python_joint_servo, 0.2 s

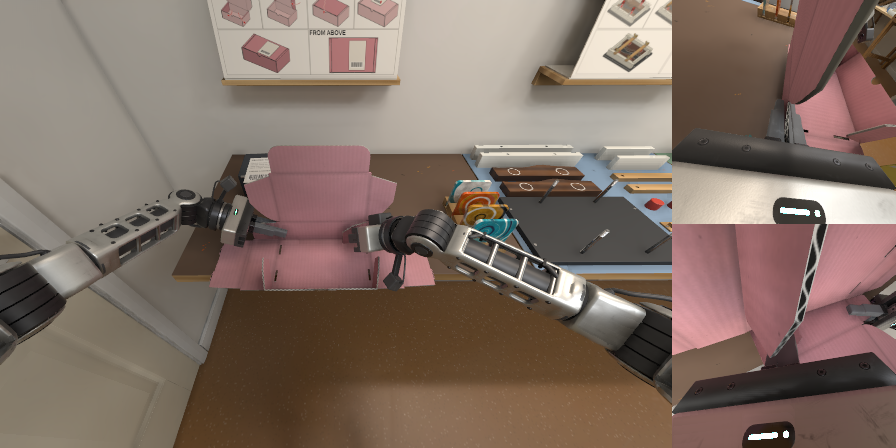R joints 38 36 -61 106 37 -50 44, 489 -42 39, 53 50 -68, -41 86 31, 0. L joints 50 36 -64 57 136 -68 80, 514 127 36, 1 -93 -37, -100 -1 0, 3. Torso joints 469. Base. Head 0 47. Camera 120 0 482, 68 0 -73, 0 -100 0
right.servo_j([0.665, 0.628, -1.060, 1.858, 0.638, -0.866, 0.770])
right.gripper.move(0.000)
left.servo_j([0.866, 0.633, -1.114, 0.993, 2.368, -1.182, 1.399])
left.gripper.move(0.003)
torso.move(0.469)
base.move(0.000, 0.000, 0.000)
head.move(0.000, 0.820)

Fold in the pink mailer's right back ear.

right.servo_j([0.668, 0.621, -1.062, 1.854, 0.624, -0.872, 0.771])
left.servo_j([0.864, 0.632, -1.112, 0.992, 2.369, -1.183, 1.392])
left.gripper.move(0.000)
head.move(-0.002, 0.819)
